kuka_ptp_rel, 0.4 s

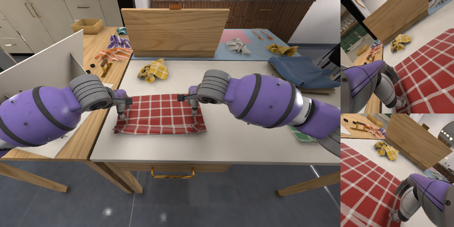R joints 94 39 -76 111 35 -79 69, 550 -92 845, 2 0 -100, 100 4 2, 48, tips 14 15 124, 21 78 125, 4 78 125, -13 79 121. L joints 80 51 -59 118 33 -81 63, 530 182 845, 2 0 -100, -100 -7 -2, 49, tips 15 -15 124, 21 -79 125, 4 -79 125, -13 -79 122. Torso joints 375. Base. Head 0 50. Camera 180 0 1249, 64 0 -77, 0 -100 0

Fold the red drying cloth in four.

R: PTP_REL {A1 -1.10, A2 -0.37, A3 -0.41, A4 -1.19, A5 -1.25, A6 1.26, A7 0.02}
R: GRIP(44.0)
R: SET_thumb({thumb_x 0.8, thumb_y 4.6, thumb_z 0.0})
R: SET_index({index_x 0.1, index_y -1.4, index_z 0.0})
R: SET_middle({middle_x 0.0, middle_y -1.0, middle_z 0.0})
L: PTP_REL {A1 -0.31, A2 -0.83, A3 -0.73, A4 -2.28, A5 -0.89, A6 1.71, A7 -0.41}
L: GRIP(44.7)
L: SET_thumb({thumb_x -0.3, thumb_y -5.0, thumb_z 0.0})
L: SET_index({index_x 0.0, index_y 3.2, index_z 0.0})
L: SET_middle({middle_x -0.1, middle_y 1.2, middle_z 0.0})
L: SET_ring({ring_x 0.0, ring_y 2.2, ring_z 0.0})
